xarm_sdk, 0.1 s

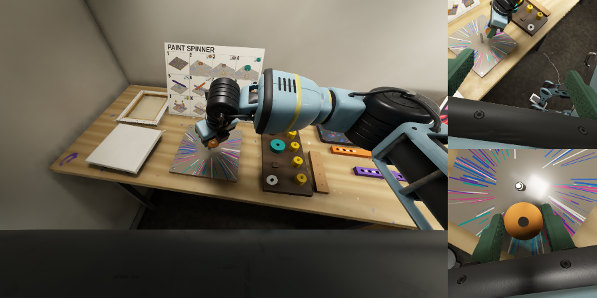R 500 39 109, 27 18 -94, 54 -84 0, 45. L 284 267 426, 31 -75 -58, -92 -38 1, 110. Base. Head 0 53. Camera 163 0 505, 60 0 -80, 0 -100 0
right.set_servo_cartesian([500.2, 38.6, 109.4, -179.8, -19.2, 32.7])
right.set_gripper_position(346)
left.set_servo_cartesian([283.8, 267.2, 425.5, 178.9, -54.2, -66.5])
left.set_gripper_position(850)
base.move(0.0, 0.0, 0.0)
head.move(0.0, 52.9)

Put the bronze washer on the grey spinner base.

right.set_servo_cartesian([508.3, 43.6, 108.5, -179.8, -19.1, 32.7])
right.set_gripper_position(271)
left.set_servo_cartesian([283.9, 267.6, 425.3, 178.9, -54.2, -66.4])
base.move(-0.3, -0.2, 0.0)
